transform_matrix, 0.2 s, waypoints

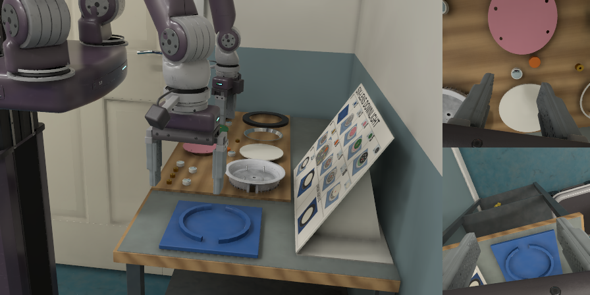R 401 -418 219, 0 1 -100, -99 11 0, 94. L 399 221 127, -1 1 -100, 33 95 1, 54. Base. Camera 527 -1125 553, -9 93 -36, 99 11 4
right matrix: -0.107 -0.994 0.005 0.401 -0.994 0.107 0.007 -0.418 -0.008 -0.004 -1.000 0.219; gripper: 0.094
left matrix: -0.945 0.326 -0.007 0.399 0.326 0.945 0.011 0.221 0.010 0.008 -1.000 0.127; gripper: 0.054
base: 0.000 0.000 0.000

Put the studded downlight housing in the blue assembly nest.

right matrix: -0.106 -0.994 0.000 0.402 -0.994 0.106 -0.002 -0.419 0.002 0.000 -1.000 0.219
left matrix: -0.924 0.383 0.003 0.428 0.383 0.924 -0.002 0.171 -0.004 -0.001 -1.000 0.114
